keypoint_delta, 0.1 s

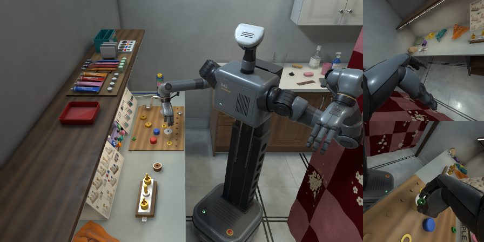R -74 1055 1404, 0 100 0, 17 0 -99, 16, tips 17 29 123, 25 62 124, 6 61 124, -14 43 56. L 486 613 725, 0 100 0, 69 0 72, 96, tips 17 13 122, 29 -106 123, 6 -107 125, -18 -107 121. Base. Camera 1158, 0 60 80, 100 0 0

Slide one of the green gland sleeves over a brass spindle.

R478474458504500486497500514t501512497i499493498m500495498r500500500 L500500500
